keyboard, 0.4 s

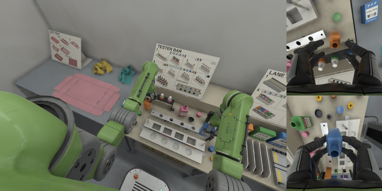R 364 638 262, 1 100 1, -45 1 -89, 33, tips 18 -24 146, 18 25 146, -18 25 146, -18 -24 146. L 35 683 506, 0 100 0, -71 0 71, 53, tips 18 35 146, 18 -35 147, -18 -35 147, -18 35 147. Base. Camera 841, 0 80 60, 100 0 0

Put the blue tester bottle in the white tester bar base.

R> a97 f36 w4 q2 x15 L> x1
